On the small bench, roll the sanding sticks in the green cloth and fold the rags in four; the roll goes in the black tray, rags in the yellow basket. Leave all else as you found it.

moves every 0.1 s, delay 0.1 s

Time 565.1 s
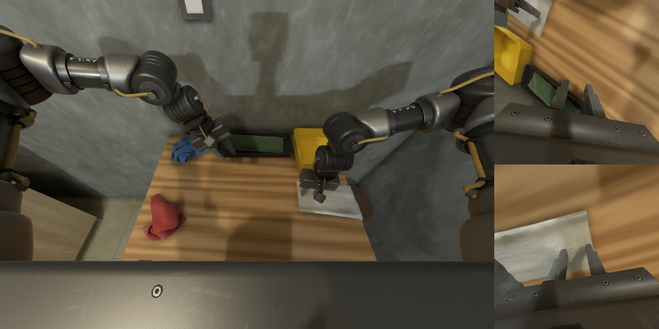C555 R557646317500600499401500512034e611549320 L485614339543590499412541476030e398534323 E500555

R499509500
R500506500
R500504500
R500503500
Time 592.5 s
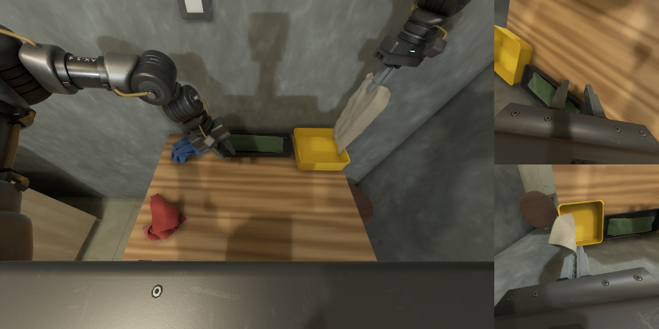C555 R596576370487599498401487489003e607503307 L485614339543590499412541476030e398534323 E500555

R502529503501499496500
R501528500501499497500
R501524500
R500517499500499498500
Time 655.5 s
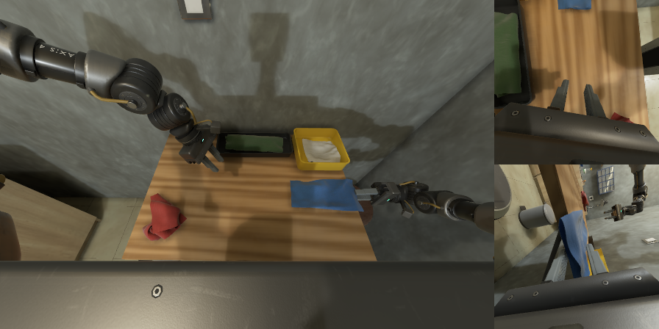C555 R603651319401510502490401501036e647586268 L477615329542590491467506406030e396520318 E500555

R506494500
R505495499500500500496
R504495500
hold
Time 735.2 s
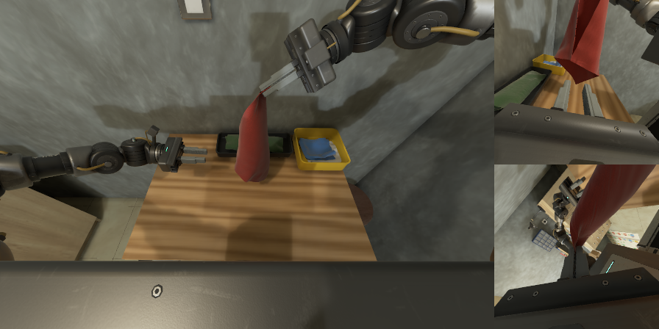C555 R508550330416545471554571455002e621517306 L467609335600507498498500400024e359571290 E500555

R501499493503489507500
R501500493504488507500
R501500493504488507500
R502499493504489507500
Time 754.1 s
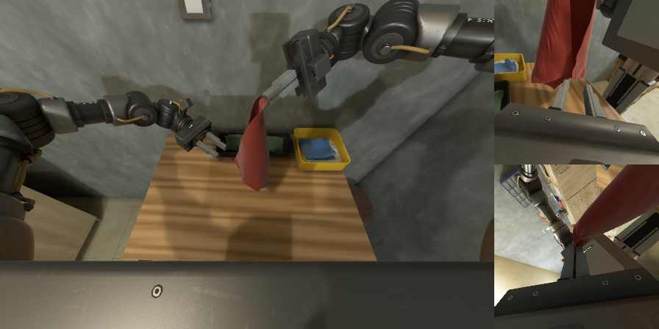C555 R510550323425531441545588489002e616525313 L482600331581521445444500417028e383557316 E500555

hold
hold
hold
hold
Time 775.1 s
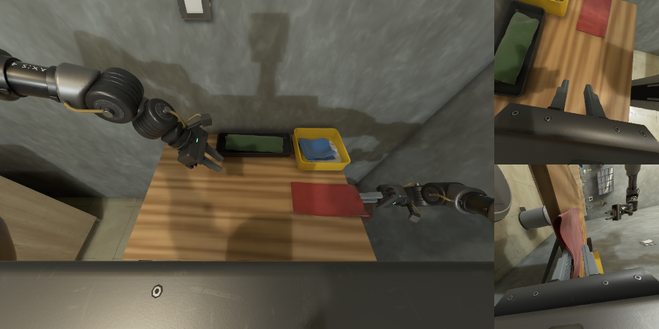C555 R604648315401510502490401500022e649582268 L480610326557582499498500400030e384527314 E500555

hold
hold
R500501500500500500478
hold
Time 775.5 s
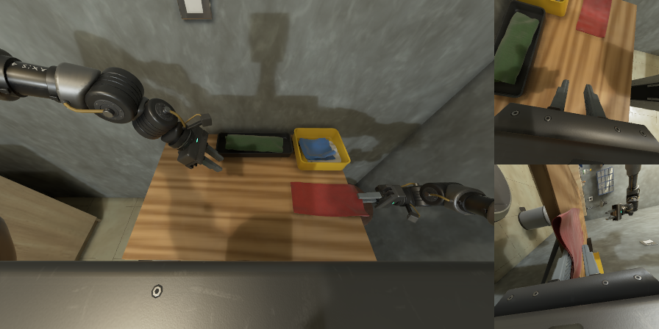C555 R603649315401510502490401501022e649582268 L480610326557582499498500400030e384527314 E500555

R500502499
R501502499
hold
R500501500
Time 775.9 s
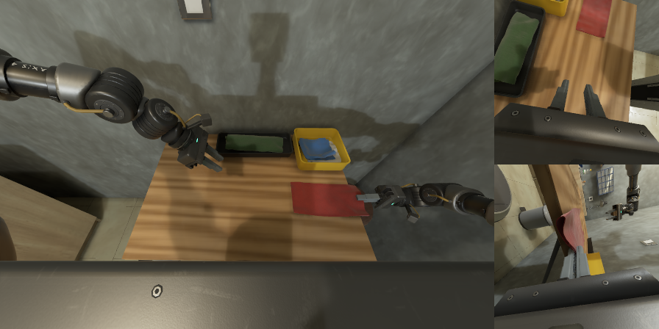C555 R604649315401510502490401501003e649583268 L480610326557582499498500400030e384527314 E500555

hold
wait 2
R499496500500500498500
R497490500500500496500
R494482501500500493500
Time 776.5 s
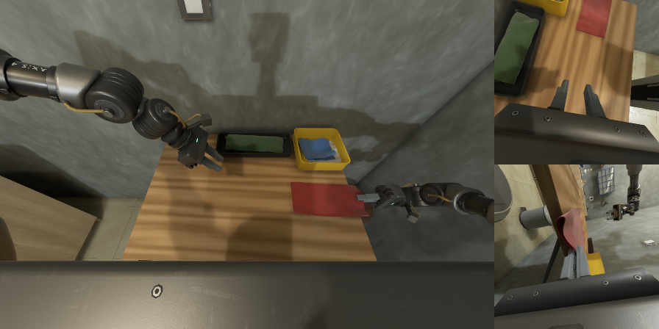C555 R603649315401512502488401501003e649582268 L480610326557582499498500400030e384527314 E500555

R491476501500500490500
R489472501500500488500
R488470501500500487500
R487470501500500487500
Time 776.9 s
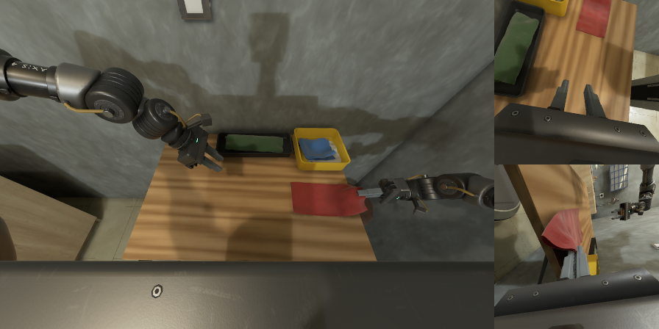C555 R600639315403525502475403501003e654572263 L480610326557582499498500400030e384527314 E500555

R486471501500500487500
R486471501499499486500
R485471502499499486500
R485471502500500486500 L500500500
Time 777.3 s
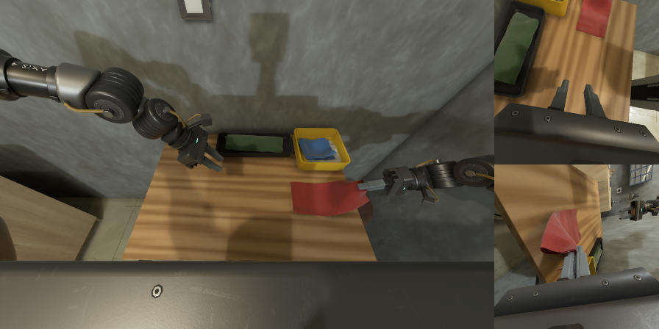C555 R594628316410543502457410501003e658561256 L480610326557582499498500400030e384527314 E500555

R484472502500500486500
R485472502500500486500
R485472502499500486500
R486472502499500486500
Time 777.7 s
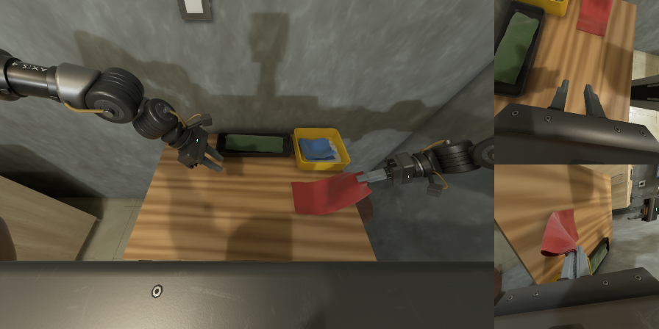C555 R588617316420560502440420501003e659556254 L480610326557582499498500400030e384527314 E500555

R487471503500499485500
R489471503500499485500
R490471504499500486500
R492471504499500486500
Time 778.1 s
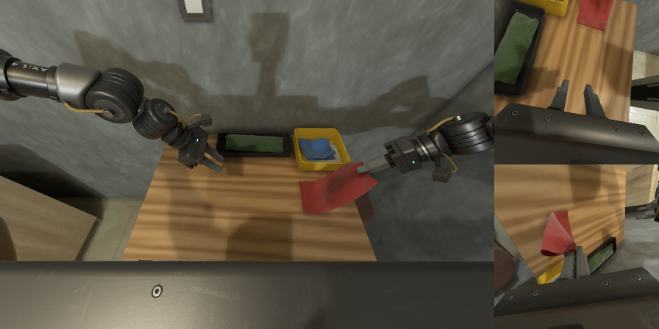C555 R584605318433575502425433502003e658553258 L480610326557582499498500400030e384527314 E500555

R493472504499500486500
R494471505500499486500
R494471505500499486500e485473532
R495470505499499485500e485464531
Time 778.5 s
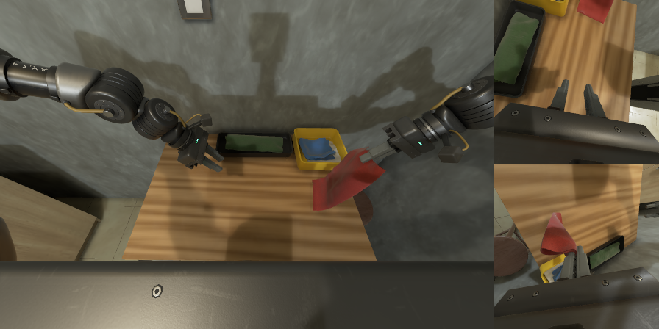C555 R581593320451587501413451502003e653546272 L480610326557582499498500400030e384527314 E500555

R496470506499500485500e482455527
R497470509500500486500e480449521
R500470513500500487500e477443515
R505470518500500488500e476444511
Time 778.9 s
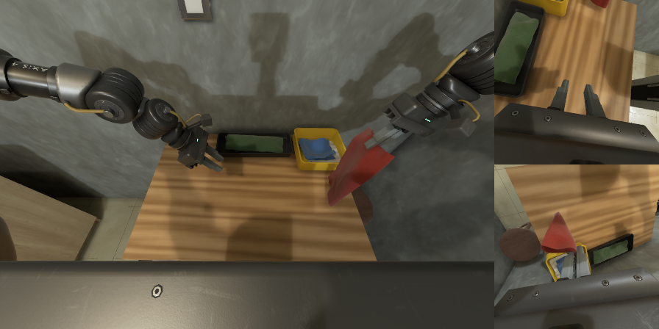C555 R580582322466594501406466502003e648532280 L480610326557582499498500400030e384527314 E500555

R508473521500500490500e475451509
R509477523500500492500e476459507
R510481523500500493500e477466507
R509483521500500495500e480472505
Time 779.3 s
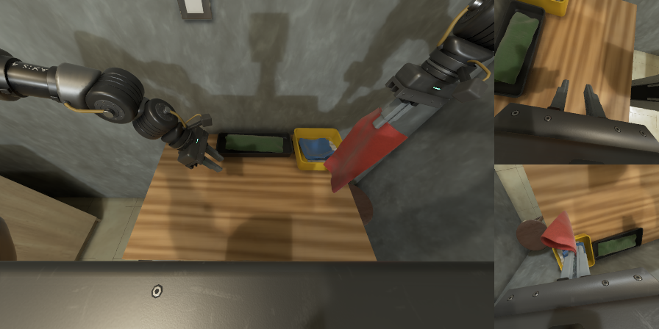C555 R583572331479598500402479502003e638512284 L480610326557582499498500400030e384527314 E500555

R508485518500500496500e482475503
R506489514500500496500e484480502
R505491511e487484502
R503494507501500498500e491489501
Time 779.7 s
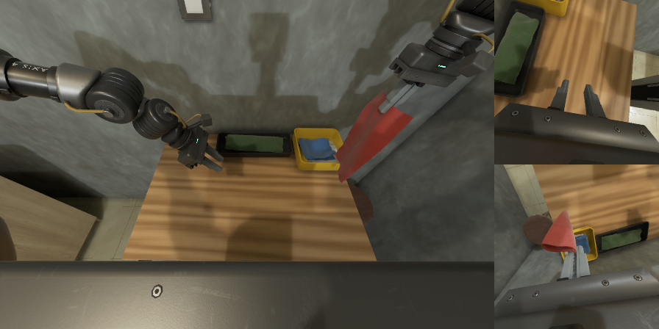C555 R586567337484599499401484502003e631502285 L480610326557582499498500400030e384527314 E500555

R502496505e494492499
R502499502500500499500
hold
hold
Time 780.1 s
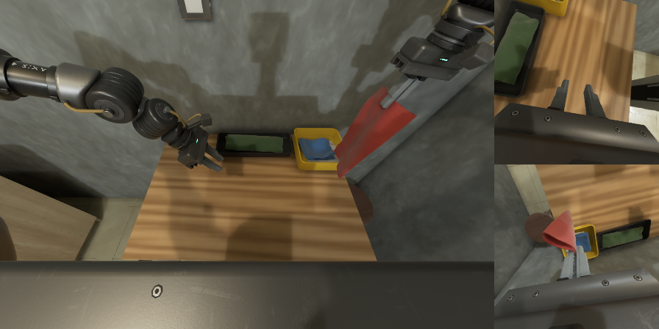C555 R587565339486599500401486502003e628498285 L480610326557582499498500400030e384527314 E500555

hold
hold
hold
hold
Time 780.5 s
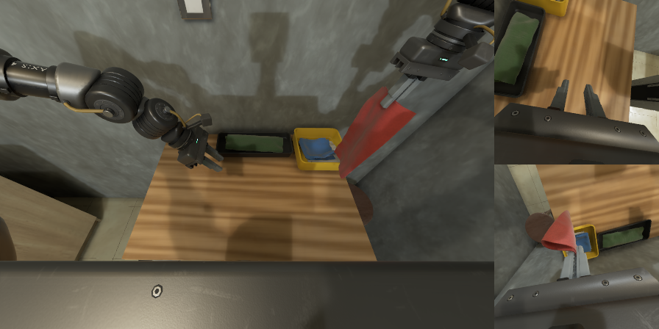C555 R587565339486599500401486502003e628498285 L480610326557582499498500400030e384527314 E500555

hold
hold
hold
hold
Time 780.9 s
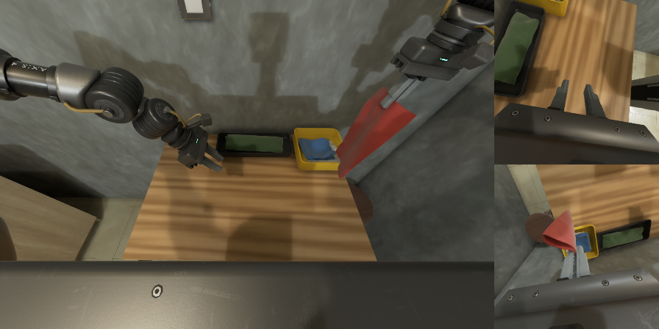C555 R587565339486599500401486502003e628498285 L480610326557582499498500400030e384527314 E500555

hold
hold
hold
hold
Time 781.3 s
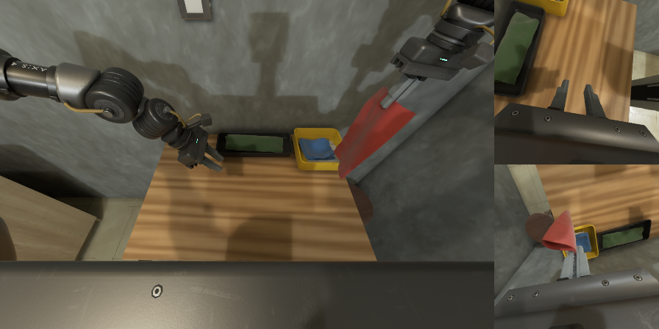C555 R587565339486599500401486502003e628498285 L480610326557582499498500400030e384527314 E500555

hold
hold
hold
hold
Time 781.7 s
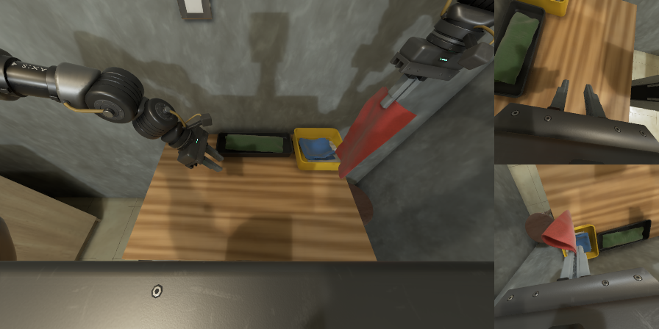C555 R587565339486599500401486502003e628498285 L480610326557582499498500400030e384527314 E500555

hold
hold
hold
hold
hold
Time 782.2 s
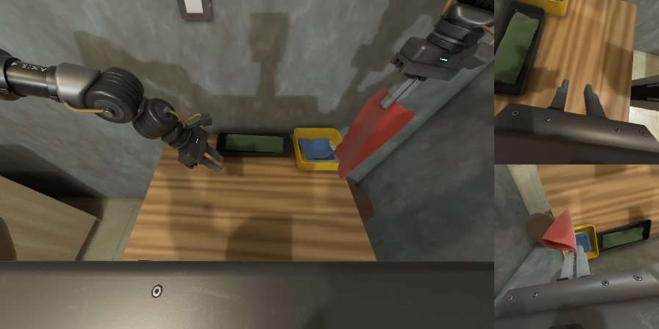C555 R587565339486599500401486502003e628498285 L480610326557582499498500400030e384527314 E500555

hold
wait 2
R500500502
R501500504e497495500
R503500508e494493501
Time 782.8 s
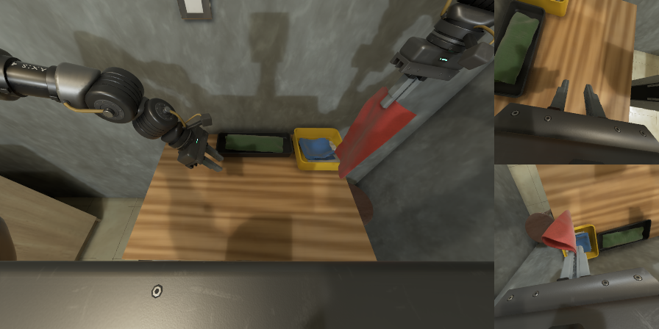C555 R587565339486599500401486502003e628498286 L480610326557582499498500400030e384527314 E500555

R504500512e492493502
R505501516e489493505
R507501520e486491506
R508501522501500500500e486494509
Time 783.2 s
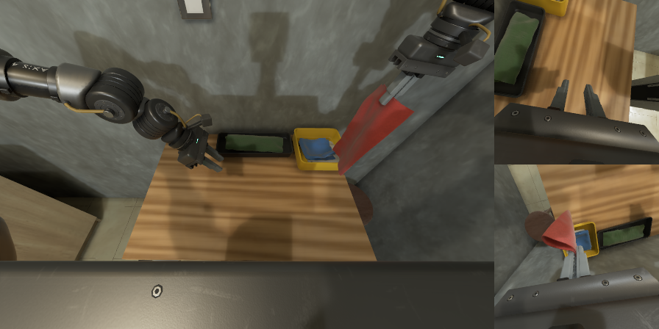C555 R588566344485599500401485502003e625496287 L480610326557582499498500400030e384527314 E500555

R508501523e487498512
R508501522e487501514
R508501523500500501500e486501515
R507501523
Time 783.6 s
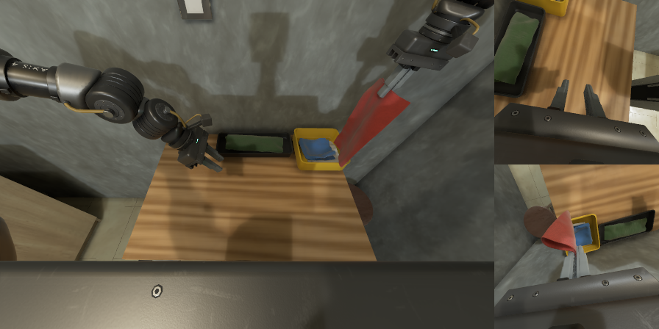C555 R591566353485599500401485502003e619495291 L480610326557582499498500400030e384527314 E500555

R507501523
R508502523
R508503522
R508505521
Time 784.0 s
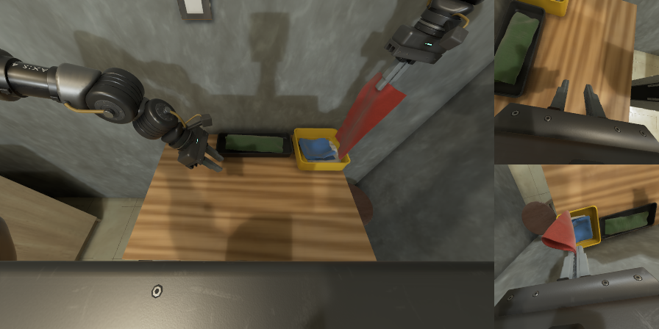C555 R594567362484599500401484502003e613496298 L480610326557582499498500400030e384528314 E500555

R507509520500500501500
R506514517
R504518514501500501500
R502521509
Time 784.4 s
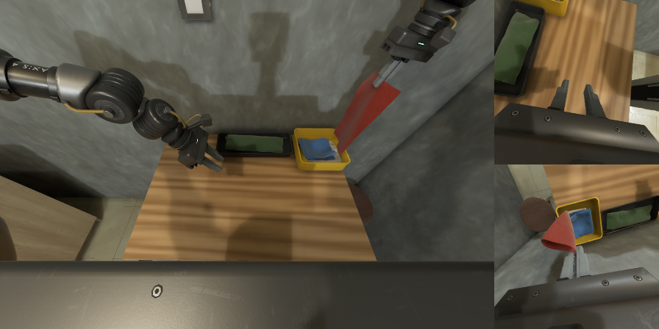C555 R597570370483599500401483502003e607499305 L480610326557582499498500400030e384527314 E500555

R500522504
R497522501500500501500
R492520500
R487518500
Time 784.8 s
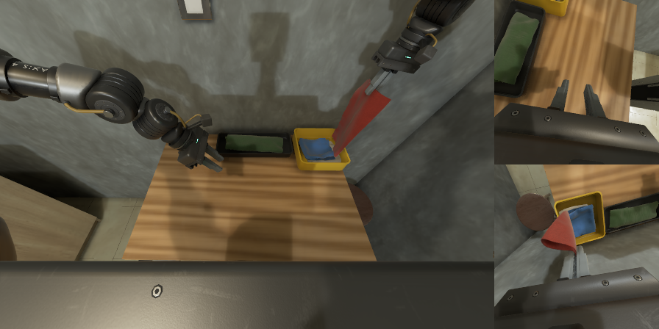C555 R597579372482598500402482502003e609504307 L480610326557582499498500400030e384527314 E500555

R482516500500500501500
R480515500
R480514500
R481515500500500501500
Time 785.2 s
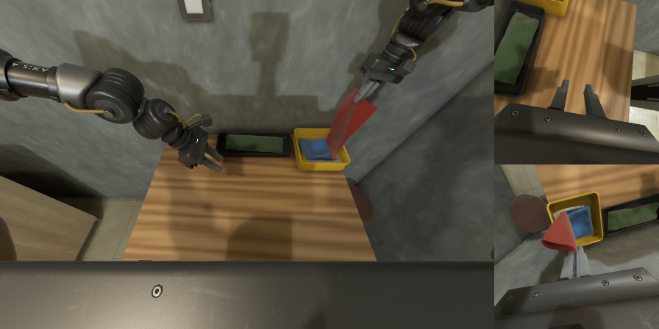C555 R590586372481598500402481502003e611509309 L480610326557582499498500400030e384528314 E500555

R482515500
R482516500500500501500e503516506
R482515500e503518507
R482516500500500501500e501516507
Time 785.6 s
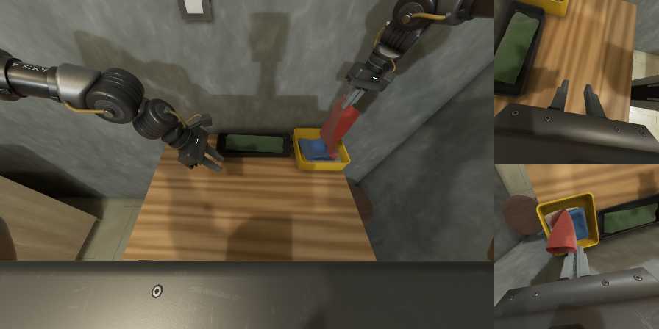C555 R583592372480598500402480502003e611515312 L480610326557582499498500400030e384527314 E500555

R482516500
R481516500
R481516500
R482515500
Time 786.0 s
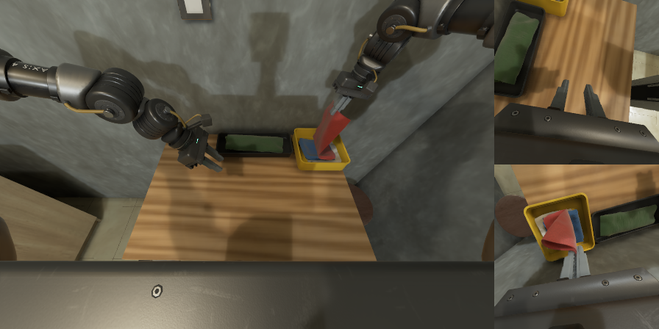C555 R575599373479598500402479502003e610519314 L480610326557582499498500400030e384527314 E500555

R483516500500500501500
R482515500
R482516500
R482515500
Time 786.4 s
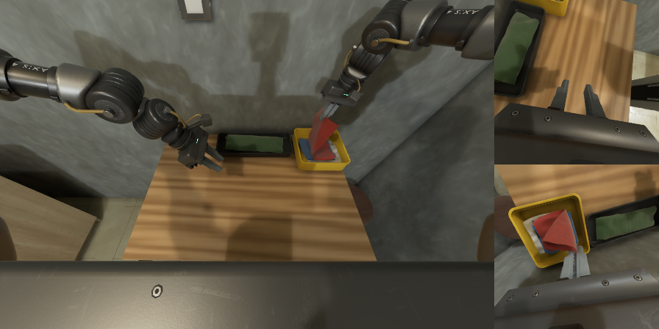C555 R568605373479598500402479502003e608523317 L480610326557582499498500400030e384527314 E500555

R482515500
R485512500
R488510500
R492507500
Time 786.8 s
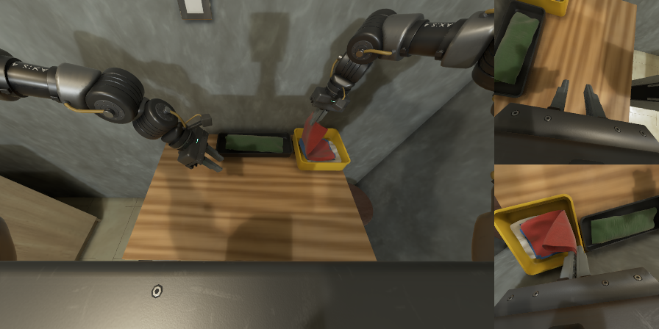C555 R562611373479598500402479502003e605526319 L480610326557582499498500400030e384527314 E500555

R495504500
hold
hold
hold
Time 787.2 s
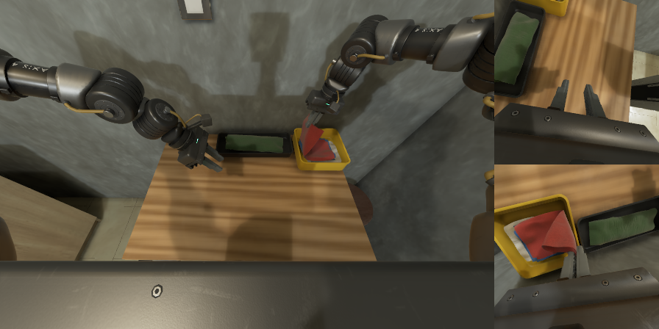C555 R560612373479598500402479502003e604527320 L480610326557582499498500400030e384527314 E500555

hold
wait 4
R502501500500501500500
R506503500500502500500
R511507499500503500500
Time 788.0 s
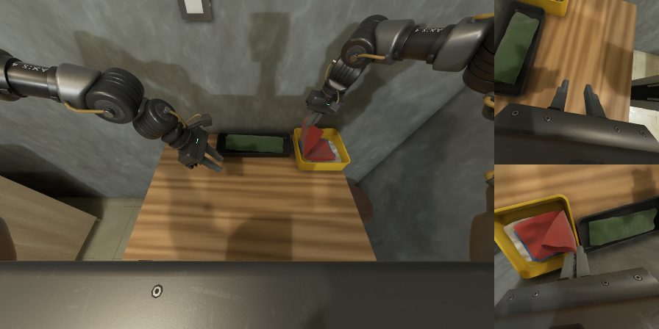C555 R560612373479598500402479502003e605527320 L480610326557582499498500400030e384527314 E500555

R516509499500504500500
R519511499500504500500
R521511500500504500500
R521512500500503500500
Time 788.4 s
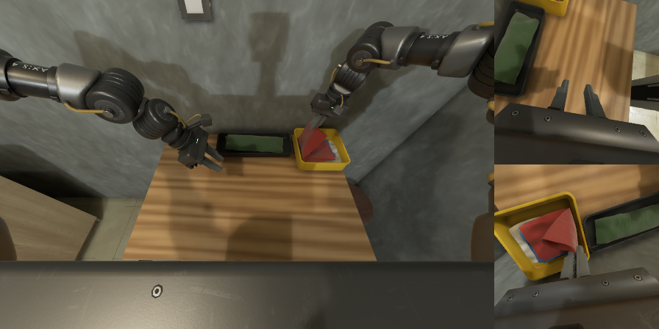C555 R567616373479598501403478508003e610530318 L480610326557582499498500400030e384527314 E500555

R520513499500503500500
R519515499
R519515499
R517513500501500501500
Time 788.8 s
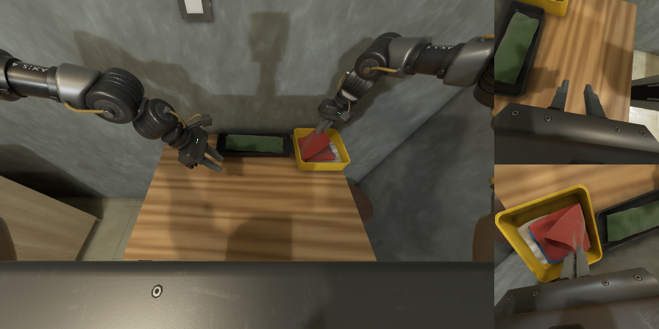C555 R574621372478598502403478511003e613533317 L480610326557582499498500400030e384527314 E500555

R514511500
R510508500
R506505500
R503502500
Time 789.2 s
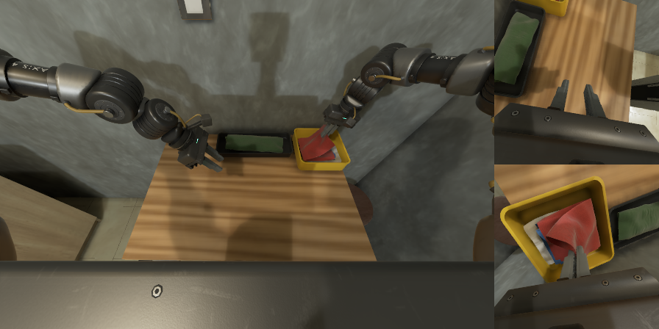C555 R580626372477597502403477511003e616536315 L480610326557582499498500400030e384527314 E500555

hold
hold
hold
hold
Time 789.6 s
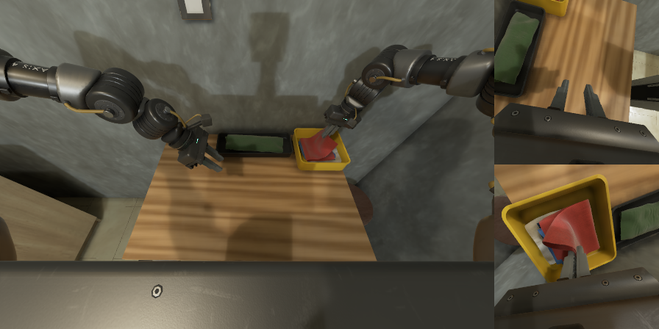C555 R581626372478597502403477511003e617536315 L480610326557582499498500400030e384527314 E500555

hold
hold
hold
hold
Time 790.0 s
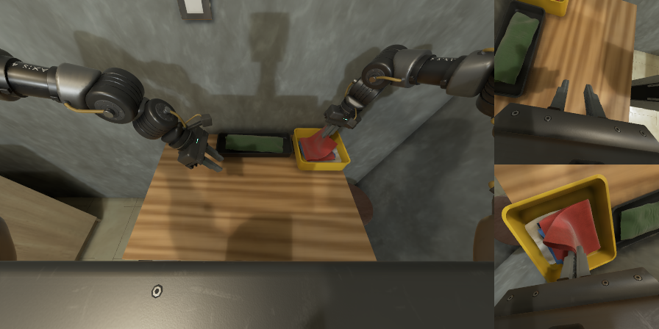C555 R580626372478597502403477511003e616536315 L480610326557582499498500400030e384527314 E500555

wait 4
R500501499500500502500
R501502497500500504500
R504505495500501507500
R505507494501501510500
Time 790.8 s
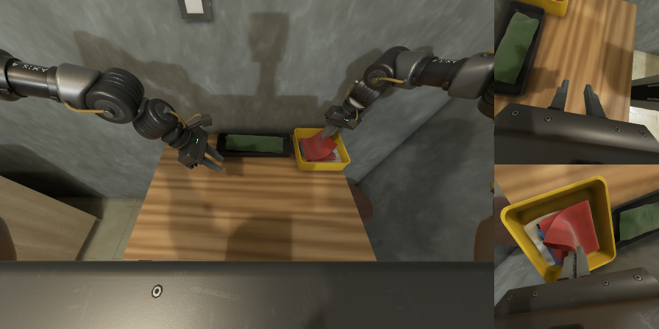C555 R581627372474597503404474510003e618537315 L480610326558582499498500400030e384527314 E500555

R506509493502501512500
R507509493502501513500
R507510493501501513500
R506510494501500513500
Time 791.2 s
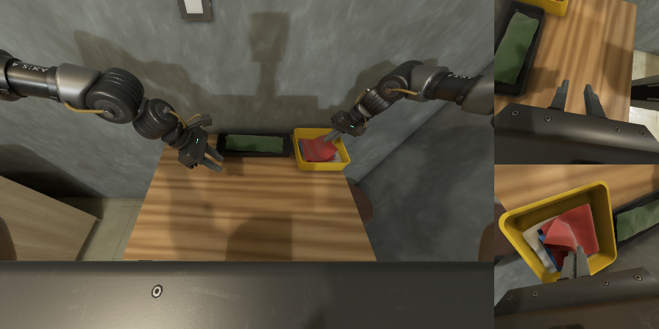C555 R583631369457590505410457511003e628544308 L480610326557582499498500400030e384527314 E500555

R506510496502500513500
R506510499502499512500
R506511502501498511500
R505511505501497510500
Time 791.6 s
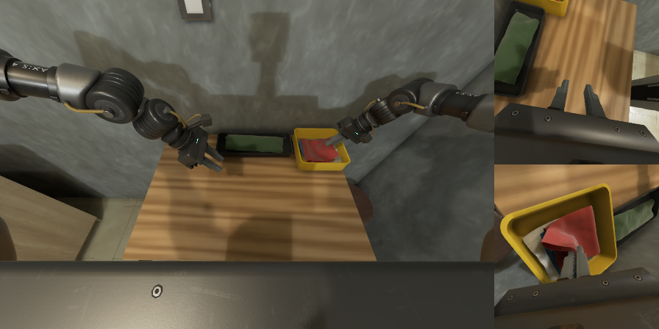C555 R586635368443582506418443509003e632551305 L480610326557582499498500400030e384527314 E500555

R504511506501498509500
R503509505501498508500
R503506503501499506500
R502504501500499504500
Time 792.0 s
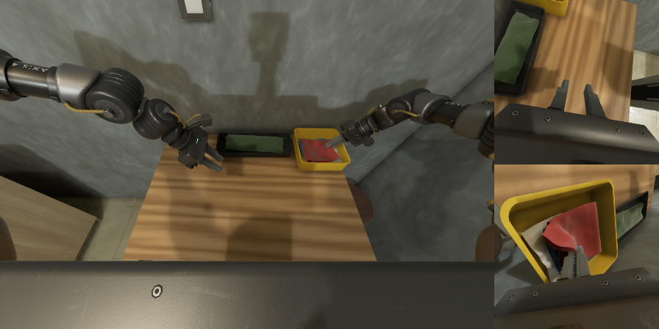C555 R587638370435576505425435506003e631555305 L480610326557582499498500400030e384527314 E500555

hold
hold
hold
R499501501
R498502501501500500510
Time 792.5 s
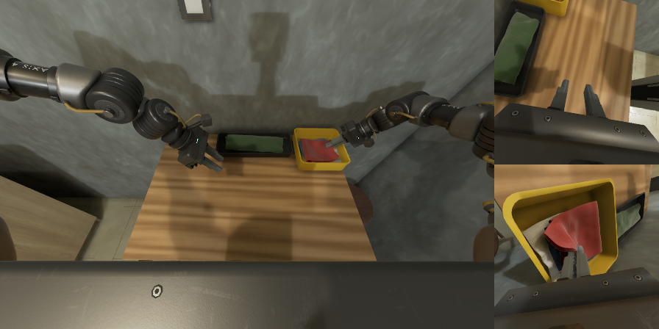C555 R588639370433574505426433506003e630557306 L480610326557582499498500400030e384527314 E500555

R498502501
hold
hold
hold
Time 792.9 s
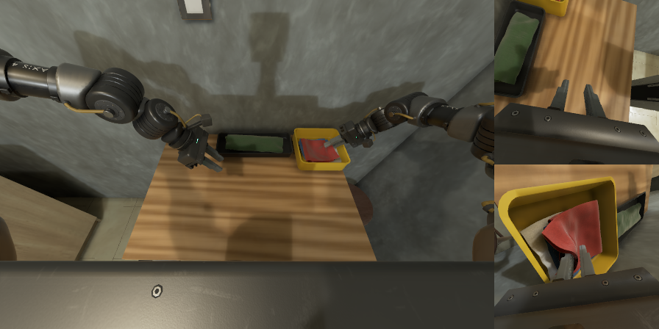C555 R587640371433574505426433506013e630557306 L480610326557582499498500400030e384527314 E500555

R501499500
R502498500
R503496500
R504495499
R507491499
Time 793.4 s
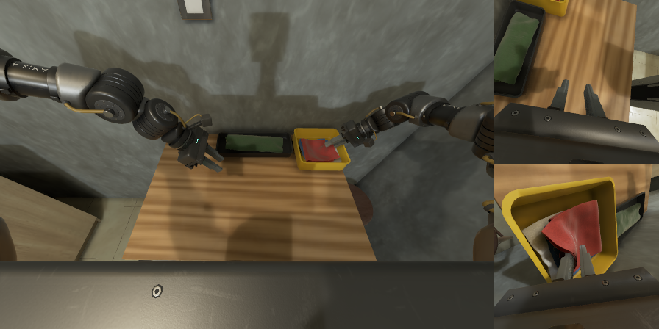C555 R588639371433574505426433506013e630557306 L480610326557582499498500400030e384527314 E500555

R510488499
R512485499
R512485498499500499517
R509483498499500497500
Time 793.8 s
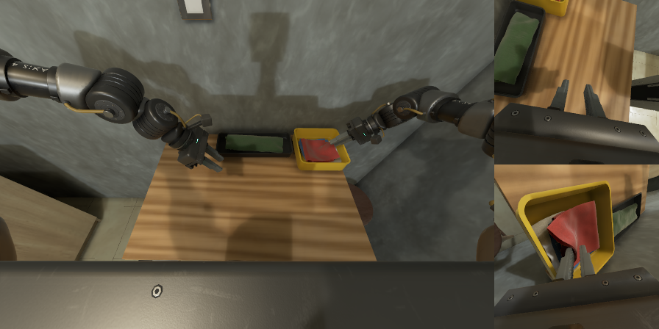C555 R592634370433574505426433506013e631554305 L480610326557582499498500400030e384527314 E500555

R506482498499500495500
R503482497500500494500
R501482496500500493500
R500481496499500492500e499476498
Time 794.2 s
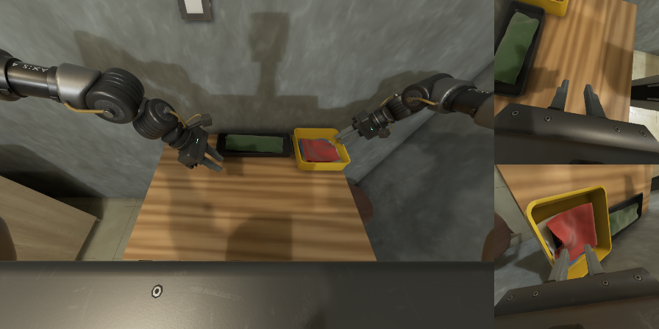C555 R594627369439579505421439506030e633546303 L480610326557582499498500400030e384527314 E500555

R500481497499500492500
R500481497499499492500
R500481497499499492500
R500481497499500492500
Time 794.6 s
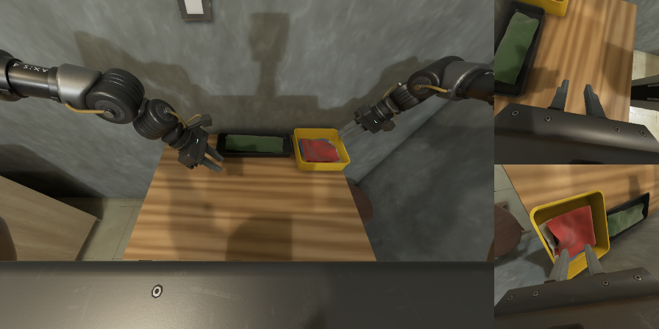C555 R594619368448586503415448506030e632538303 L480610326557582499498500400030e384528314 E500555

R501482497500500493500
R501483496500500493500
R501485497500500494500
R500489498499500496500
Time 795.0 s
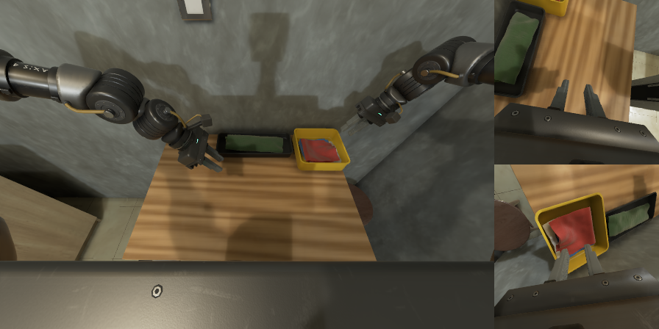C555 R595613367456590504411456507030e632533302 L480610326557582499498500400030e384528314 E500555

R500493499499500497500
hold
hold
hold
